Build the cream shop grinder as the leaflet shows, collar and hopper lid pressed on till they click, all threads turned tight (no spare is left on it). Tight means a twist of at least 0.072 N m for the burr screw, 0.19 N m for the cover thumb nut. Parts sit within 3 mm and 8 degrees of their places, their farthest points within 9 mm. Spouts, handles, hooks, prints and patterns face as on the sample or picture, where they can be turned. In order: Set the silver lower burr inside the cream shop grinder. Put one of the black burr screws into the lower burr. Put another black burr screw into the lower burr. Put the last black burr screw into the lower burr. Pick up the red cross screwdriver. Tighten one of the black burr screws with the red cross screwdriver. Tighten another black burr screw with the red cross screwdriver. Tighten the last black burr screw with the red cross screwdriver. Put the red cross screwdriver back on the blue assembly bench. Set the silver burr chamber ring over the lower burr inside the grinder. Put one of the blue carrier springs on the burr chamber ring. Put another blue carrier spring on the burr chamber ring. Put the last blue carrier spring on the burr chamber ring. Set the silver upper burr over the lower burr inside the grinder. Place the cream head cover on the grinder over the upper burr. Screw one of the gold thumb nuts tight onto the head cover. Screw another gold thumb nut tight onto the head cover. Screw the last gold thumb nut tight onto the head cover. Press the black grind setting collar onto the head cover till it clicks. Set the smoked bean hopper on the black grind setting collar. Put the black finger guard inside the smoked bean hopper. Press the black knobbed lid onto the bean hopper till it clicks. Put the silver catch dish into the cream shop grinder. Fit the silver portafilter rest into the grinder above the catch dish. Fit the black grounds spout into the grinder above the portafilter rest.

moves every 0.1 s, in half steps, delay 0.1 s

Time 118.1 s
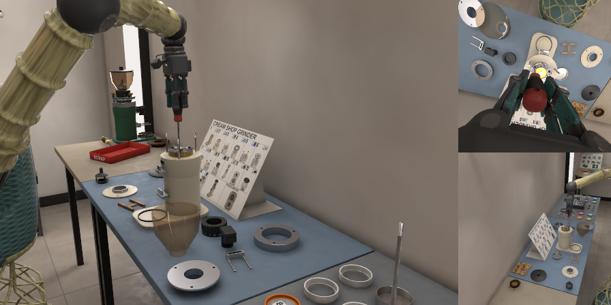C516 R456550575501600501459499591030e431484456

R499502501500608500500
R500502503500608500500e446450529
R500502503500608500500
R500502503499608499500e435448541
R499502501499608499500
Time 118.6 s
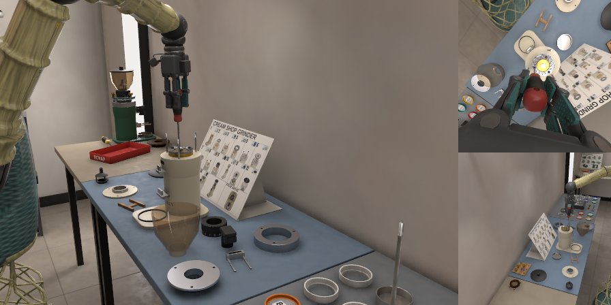C516 R456550575500600500558500581030e416469464

R500502500499608499500e429450552
R500502500499606499500e430456556
R500502500497604500500e428458561
R500502500497600500500e428462564
R497502500496578499500
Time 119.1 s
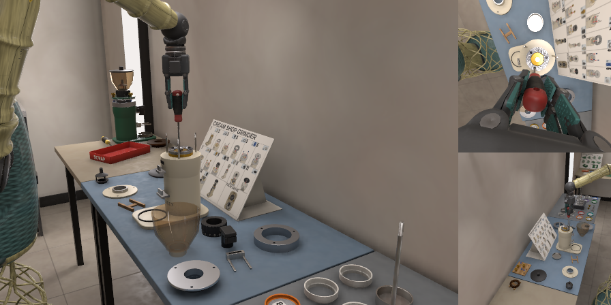C516 R456550575499600499600501493030e397457477

R497502500496552499500e460482542
R499502501497528500500
R500502500
hold
R499502499499498499500
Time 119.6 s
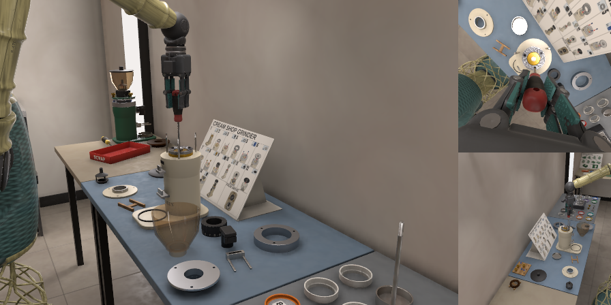C516 R456550575498600499591501459030e388452485

hold
R500502500
R500500500
R500496500
R500490500497488500500
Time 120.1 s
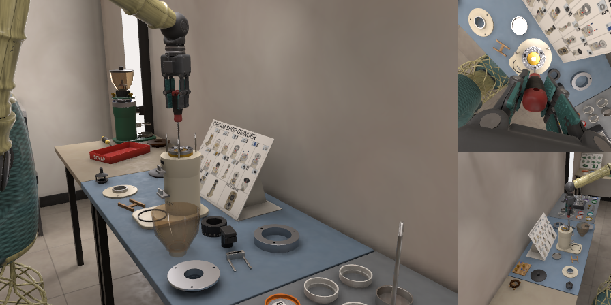C516 R456550575499600499591501459030e388452485

R500484500499474499500e516506482
R499488501500446500500e538516461
R499492501500418500500e558528448
R500496500500400500500e571538440
R500498500500392503500
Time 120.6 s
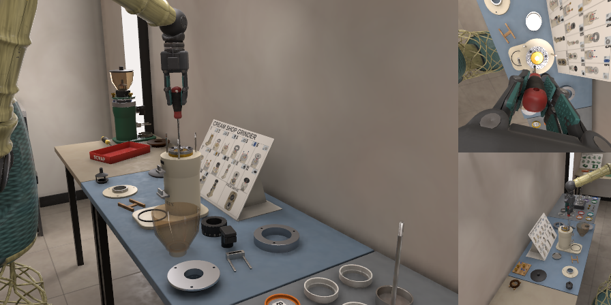C516 R456547575500600498600500508030e395456478

R500496500500388503500e577548445
R500496500500390500500e574552448
R500498500500388500500
R499498501501388501500e568554461
R497498503500390503500e566556466
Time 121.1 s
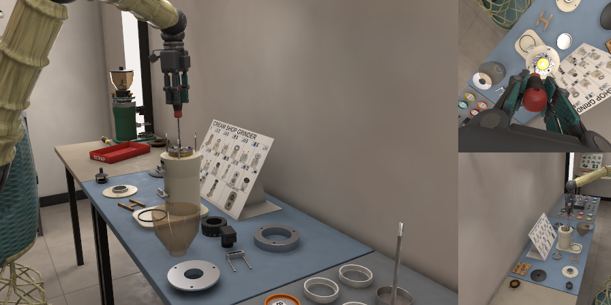C516 R456546575501600499549500587030e415469464

R500498500499388501500e562556473
R500498500500388500500
R499498501500388500500e552554482
R497498500500390500500
R500498500500392500500e545550489
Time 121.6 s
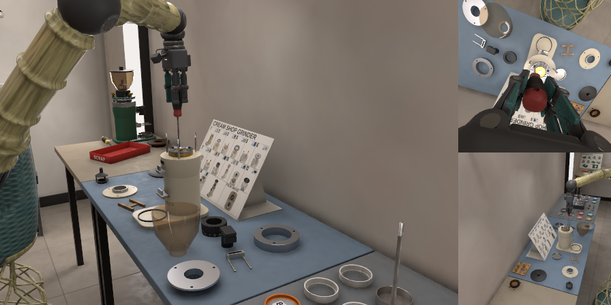C516 R456546575501600501438500579030e431484456

R499498501500392500500
R499498501499394501500e540546498
R499498501499394501500
R500498500500394500500e534542501
R500498500500392500500
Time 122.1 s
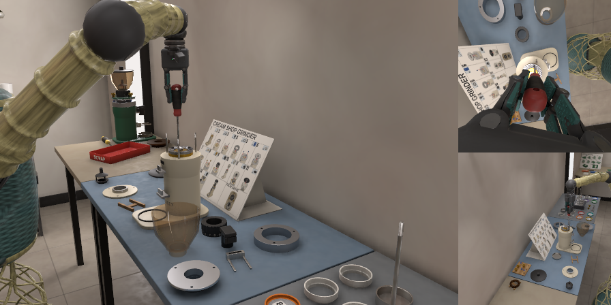C516 R456545575499600501401499487030e442497455

R499498501500392500500e530540506
R499498501500394500500
R500498500499396501500e527536509
R499496501499408501500
R500498503500432500500
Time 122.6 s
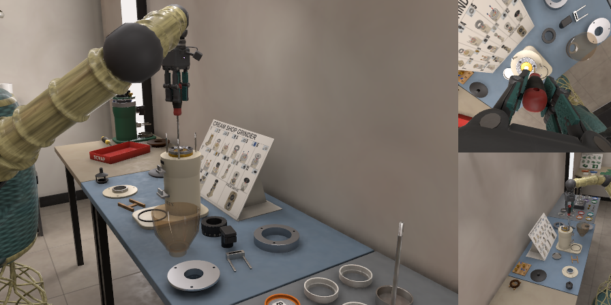C516 R456544575497600500458499409030e450507456

R499498501500460500500
R497498500500484500500
hold
hold
hold
R500506500e506510500
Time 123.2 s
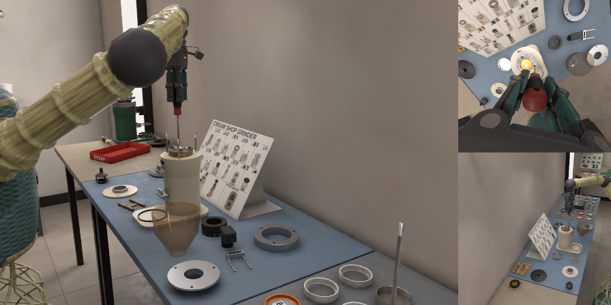C516 R456544575497600499483499401030e452510457

R500514500
R500520500
R499522501
R499518501500508500500
R500510500501518501500
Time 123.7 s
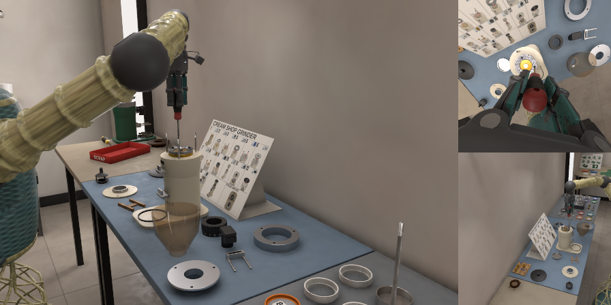C516 R456549575497600499483499401030e454512457

R500508500501532501500
R500508500500548500500e493492496
R500508503500568500500e488484495
R501508501500586500500e481474494
R500508500500598500500e477468493
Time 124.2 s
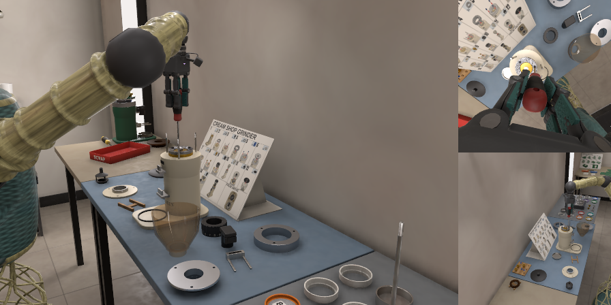C516 R456549575497600500454499411030e451509456

R500508500499604499500e476466494
R500508500497606500500e474462498
R500508503497606500500e470460500
R499508501499608499500e468458503
R500508500500608500500e465456503
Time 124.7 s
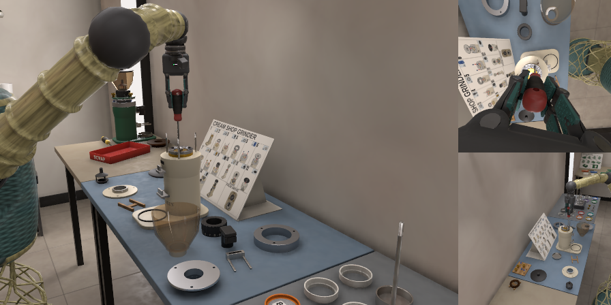C516 R456549575499600502400499497030e444499454

R500508500499608501500e465454506
R500508500499606501500e464454510
R499508501499606501500e460452515
R499508501499610501500e456450519
R499508501499612501500e453450522
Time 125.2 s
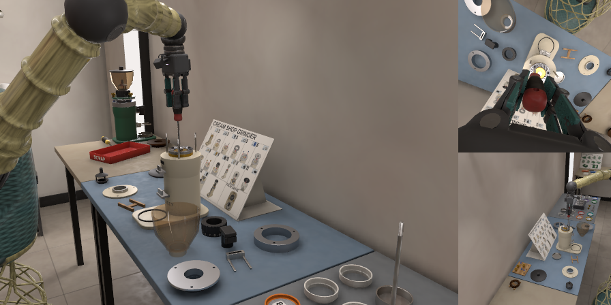C516 R456549575501600502445499584030e434486456

R500508503499614501500e449448527
R501508501499612501500e446446529
R501508501500612500500e442446534
R500508500499610499500e439446537
R500508500497608500500e437448543
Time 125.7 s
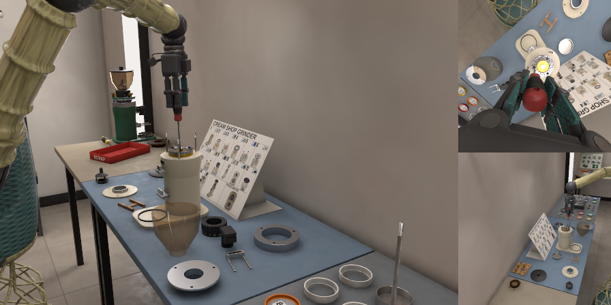C516 R456549575501600500547500588030e419472462

R500508500497588500500e445458539
R500508500497562500500e460472532
R501508499497536500500
hold
hold
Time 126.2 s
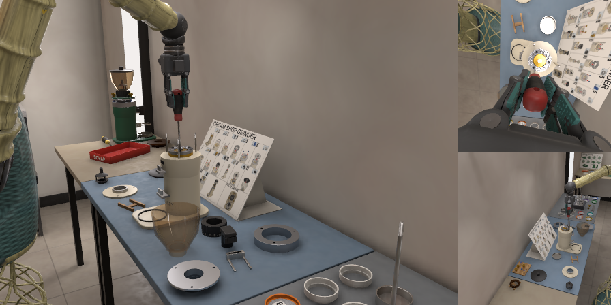C516 R456549575501600499592500539030e407462470

R500508497499502501500
R499508499499512501500
R499508499497526500500
R500508500497540500500e476484527
R500508500497550500500e473482530
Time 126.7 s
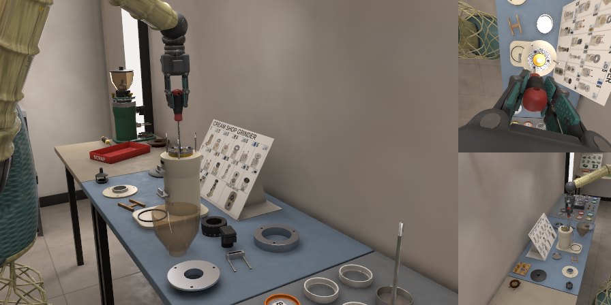C516 R456549575500600499595500530030e404461471

R500508500499546501500
R499508499499532501500
R497508500497518500500
R500508500
hold
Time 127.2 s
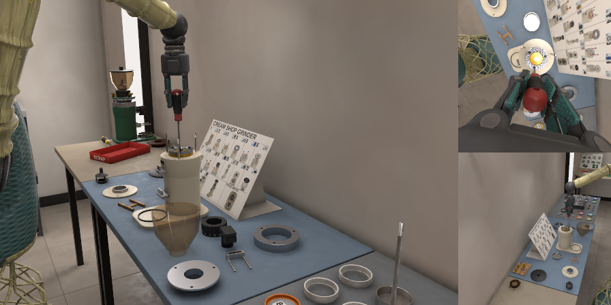C516 R456549575500600498600500493030e397457476

hold
R499504499499500501500
R499500499499498501500
R499494499499488501500
R499488501500474500500e518510486
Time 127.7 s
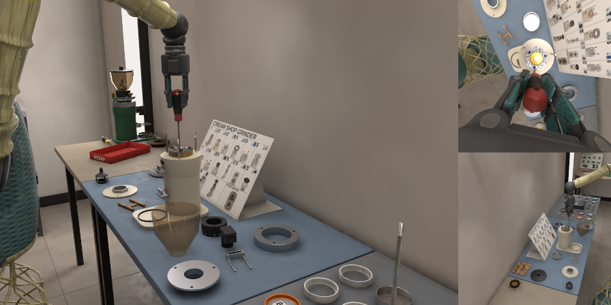C516 R456549575499600498600501494030e398457476

R499486501500448500500e535520470
R500490500500420500500e553532459
R501492499500404500500e563542455
R500494500500396500500e567548456
R499494501500394500500
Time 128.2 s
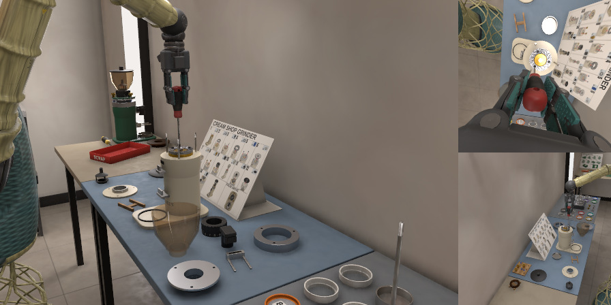C516 R456547575501600498586500551030e409464468

R499494501500392500500e563552466
R499494501499396501500
R501494499499404501500e553548475
R500496500501428501500
R499498501501454501500
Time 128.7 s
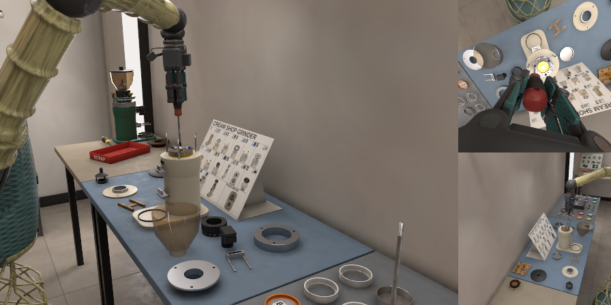C516 R456545575502600499504500600030e425477459

R497498500500476500500
hold
R499500501
hold
hold
hold
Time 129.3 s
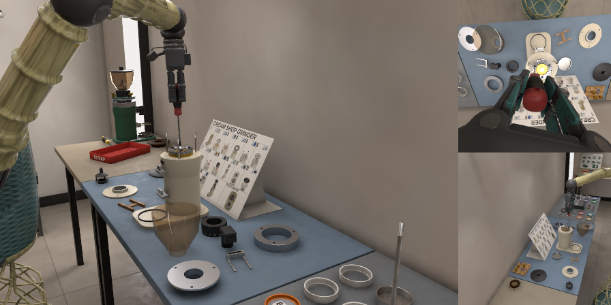C516 R456545575501600501483500598030e427480457

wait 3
R499506501
R499514501
R500520500499500501500
R499520499e511510499
R497516500501508501500
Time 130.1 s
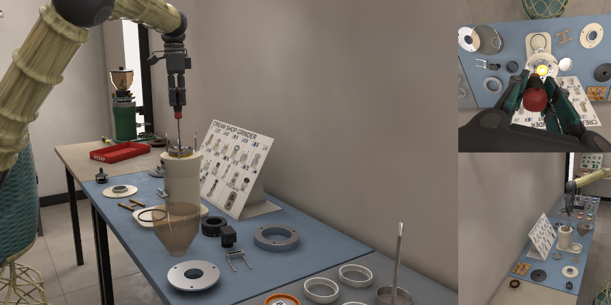C516 R456548575501600500483500598030e428480458

R500512500501518501500
R500506500500530500500
R499504501499542499500
R500504503499558499500e472474513
R501504501500566500500
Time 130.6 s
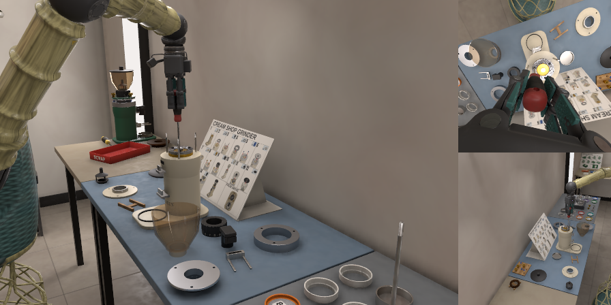C516 R455550575500600500511500599030e426478459

R500502500500558500500
R499502501499542499500e476478511
R499502501499522499500
R501502501500508500500
hold
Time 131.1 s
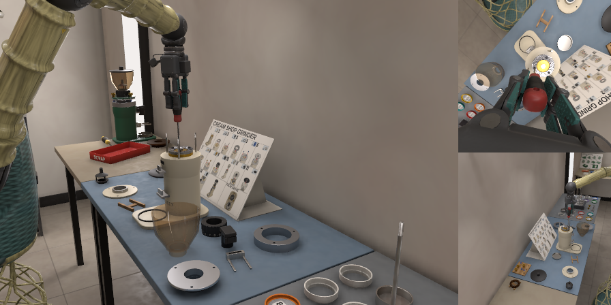C516 R455550575500600499548500588030e420472462

R500502500
hold
R500502500500510500500
R500502500500524500500
R500502500499540499500e477480514
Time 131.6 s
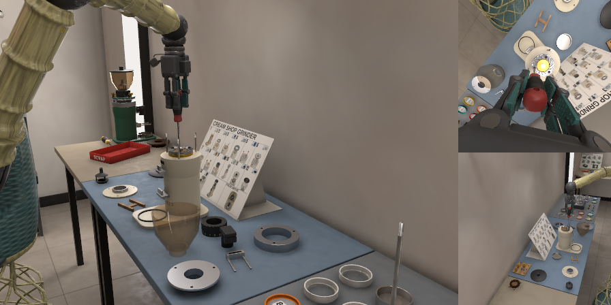C516 R456550575500600500554500584030e419472462

R499502501499552499500
R500502500499546499500
R500502500499532499500
R500502500499516499500e493494507
R501502501500506500500
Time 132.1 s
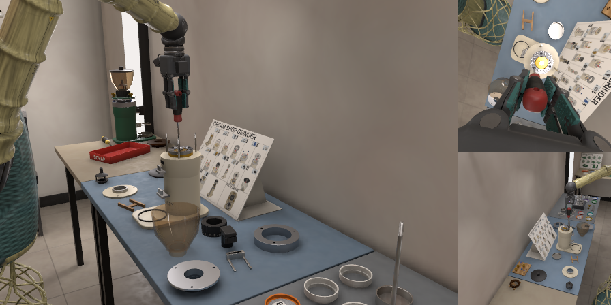C516 R455550575500600500580500560030e412466466

hold
hold
R500498500
R500494500
R500488500500494500500
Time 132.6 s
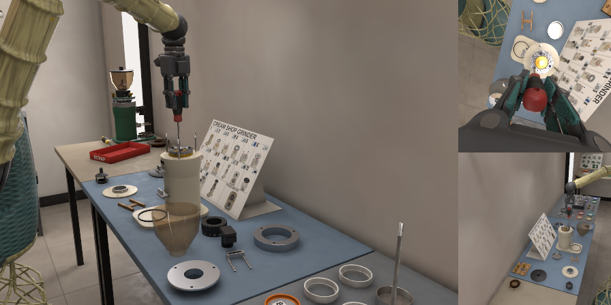C516 R456550575500600500581500559030e412467466

R499480501499484499500
R496484504499460499500
R495490509500432500500e540530483
R496496510500410500500e556544478
R496498507500398500500e559550480
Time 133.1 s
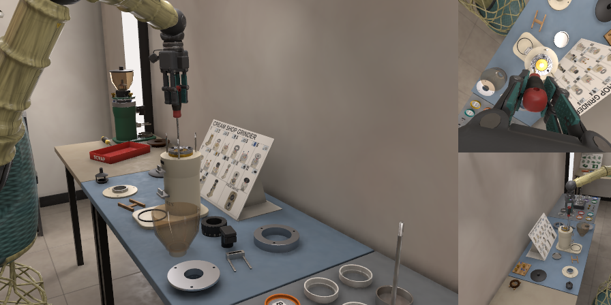C516 R455547576501600500552500586030e416470464

R492496509499394501500e557550485
R492496512499392501500e555548490
R495498512501392501500e552548493
R496498510501394501500e548548495
R493498510500392500500e544546499
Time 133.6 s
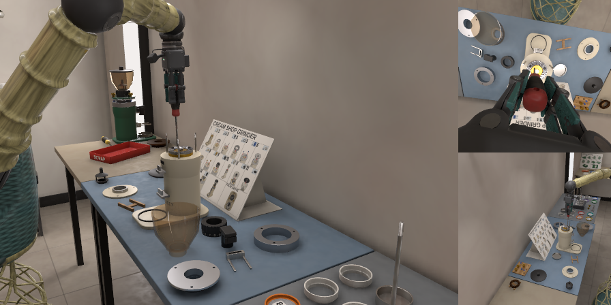C516 R454546579500600501453499588030e432483460

R492498512500392500500e541544505
R493496510500392500500e540542507
R495496509500392500500e537540510
R493498510500392500500e536540511
R492498512500392500500e533540514
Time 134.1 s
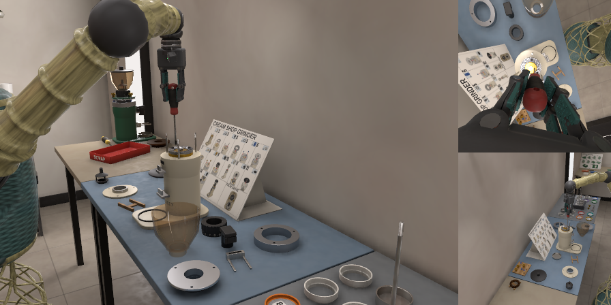C516 R452545581499600501400499504030e443495461

R493498510500392500500e532538515
R493498510499392501500e531536517
R493498510500392500500e529536518
R492498512500392500500e526536519
R493498510500394500500e525534520
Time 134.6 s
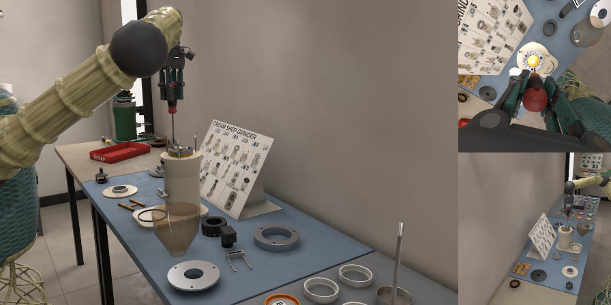C516 R450545584498600500446499416030e452506465

R493498510500392500500e524534522
R495498512500396500500e522534520
R493498510500404500500
R496496507500426500500e500498508
R496498504500452500500e493484502
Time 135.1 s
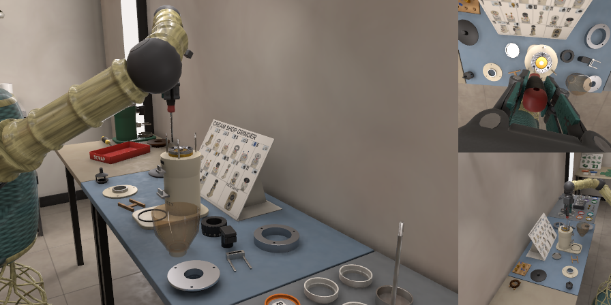C516 R449544587499600499538499408030e458515470

R496496502500478500500
hold
R501500501500498500500
hold
hold
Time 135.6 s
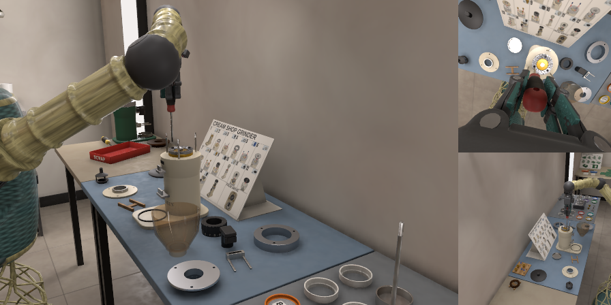C516 R449544587499600499553499415030e457513471

R499506501
R500514500
R500518500
R499520501500502500500
R499518501500508500500
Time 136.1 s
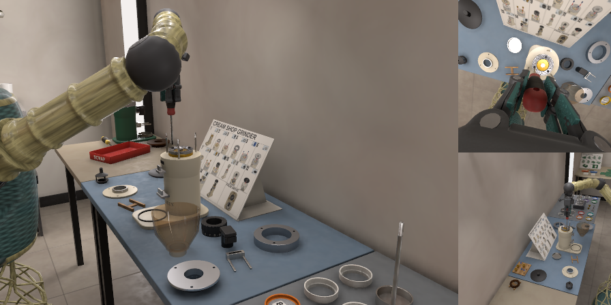C516 R449547587499600499552499415030e457513470

R500512500500516500500
R499506499500528500500
R497506500499542501500e494492497
R499506501499562501500
R501504501499580501500e483474495
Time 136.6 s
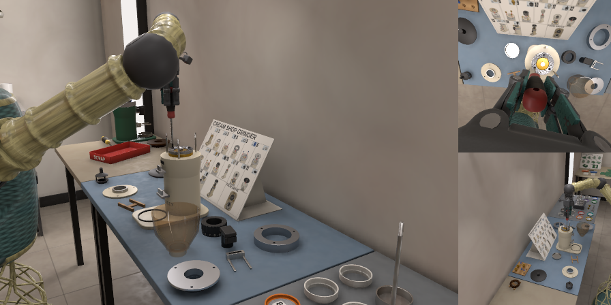C516 R448549587499600499527499404030e457512469

R500504500499594501500
R499504499500604500500e476464491
R497504500499608499500
R499504501499608501500e473460497
R499504501499608501500
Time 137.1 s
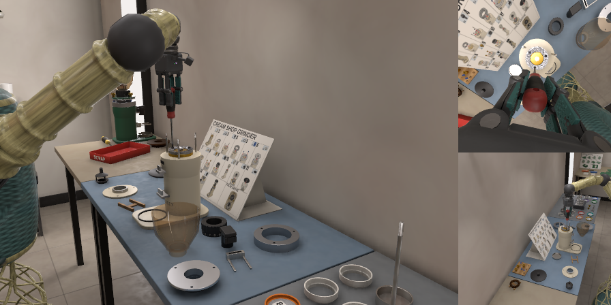C516 R449549587498600500437499422030e450503467

R500504500499610501500e466456499
R499504499499608501500
R497504500499608501500e465456503
R499504501499608501500
R499504501499608501500e458452511
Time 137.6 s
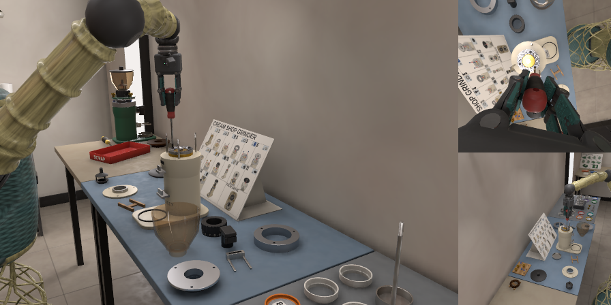C516 R449549587500600502400499504030e441490466

R499504501499610501500
R499504501500610503500e450450514
R499504501500608503500e448452515
R497504503499608501500e444450520
R497504503500608500500
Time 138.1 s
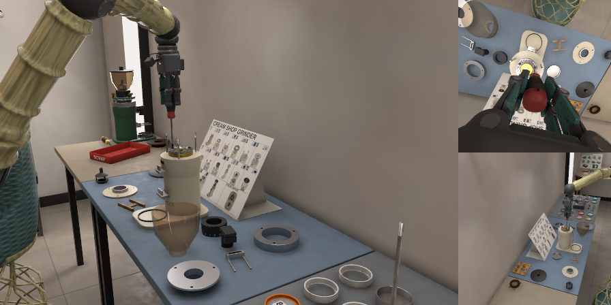C516 R449549587500600501453499588030e427476469

R499504501500608500500e435448530
R499504501500608500500
R501504501500608500500e428452540
R501504501499608499500
R501504501499608499500e419454556
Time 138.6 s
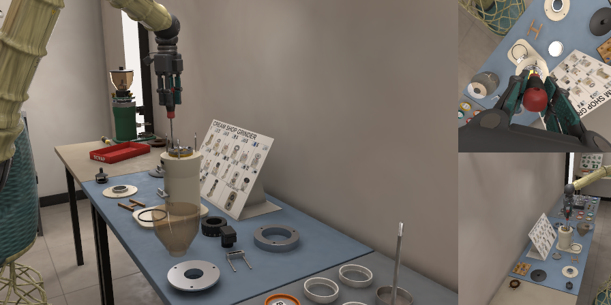C516 R448549587500600501561500579030e409463477

R499504501497608497500e419458559
R500504500496608499500
R500504500497606500500e416468569
R497504500499596499500
R497502500499572499500e440484554
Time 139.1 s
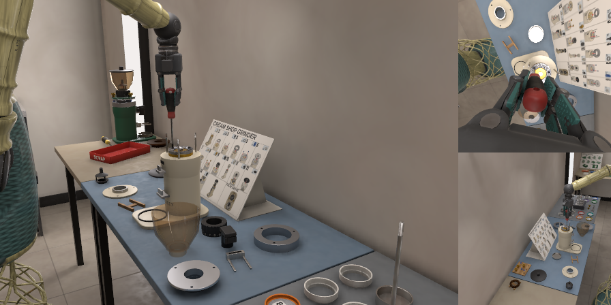C516 R449549587499600500599501489030e387452492

R497502500497546500500
R500502500497522500500
hold
hold
R500500500497500500500
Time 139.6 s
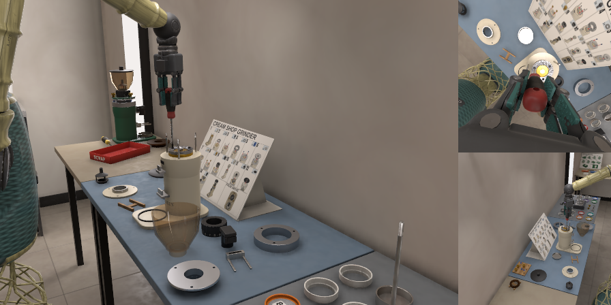C516 R449550587499600500591500460030e377450500

R499496501497498500500
R499490501497488500500
R499484499499472499500e519504479
R499488499500444500500e543510455
R500494500501416501500e567518442
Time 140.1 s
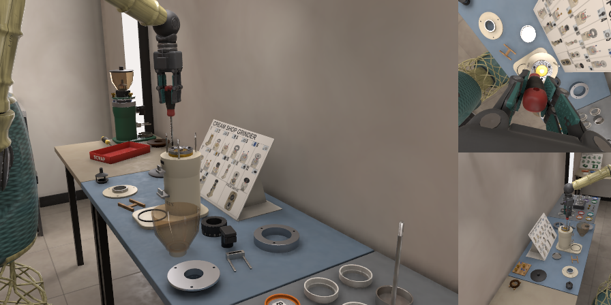C516 R448547587500600498597499475030e379450498

R501498499500402503500e579526437
R500498500500394500500e585534436
R499498501500392500500
R500498500501390501500e584544446
R500498500500390503500e584550449
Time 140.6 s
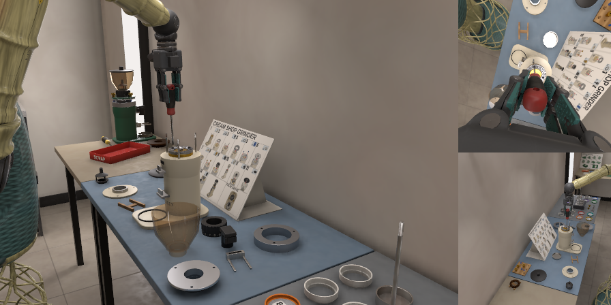C516 R448547587501600499574500567030e399457482

R500498500500392500500e579550458
R499498501500392500500
R497498500500390500500e571552470
R499498501500390500500
R500498500500390503500e564556480
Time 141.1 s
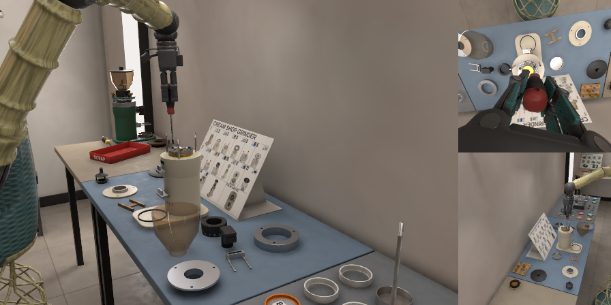C516 R448546587501600501478500598030e420471471

R499498501499390501500
R499500501500392500500e556554489
R499498501500390500500
R500498500500388500500e549552493
R500498500500390500500
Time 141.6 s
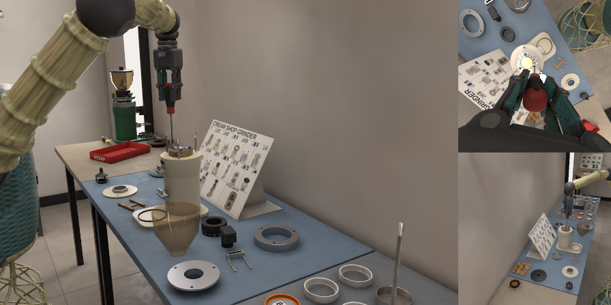C516 R448546587499600501408499539030e436485467

R500498500499392501500e543548501
R499498501499390501500
R500500503500390500500e536546505
R499498501500394500500
R499498499500394500500e531542507
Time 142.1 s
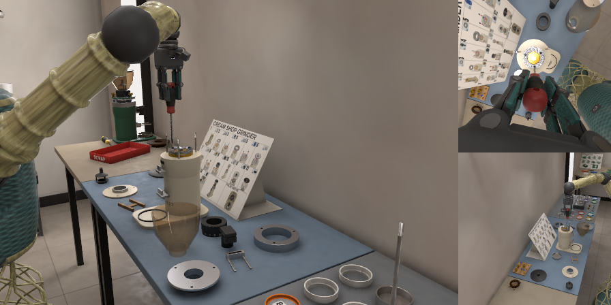C516 R449545587498600500428499430030e447499467

R499498501500396500500
R499498501499396501500e527540511
R499498501499394501500
R499498501500396500500e525538512
R499498501500396500500
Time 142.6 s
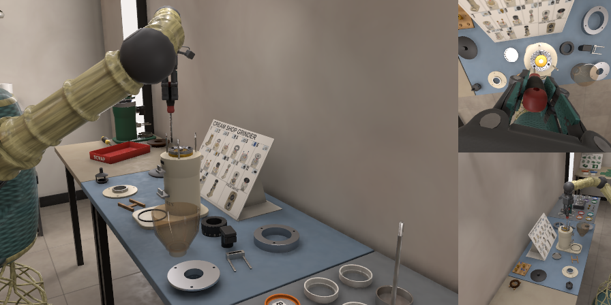C516 R449545587498600498511499401030e455509470

R499498501500394500500e522538512
R499498501500396500500
R500498500499398501500e519536512
R500498500499414501500
R499500501500440500500
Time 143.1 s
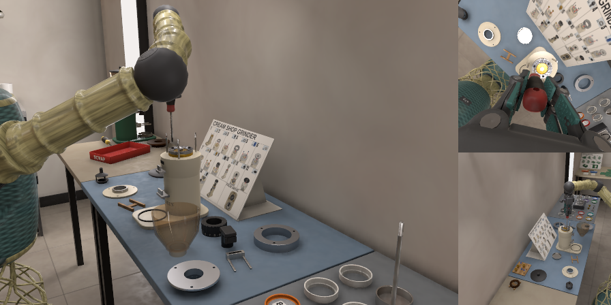C516 R449544587499600498593500463030e461519473

R497498500500468500500
R497498500500488500500
hold
hold
R499500501
R500506500
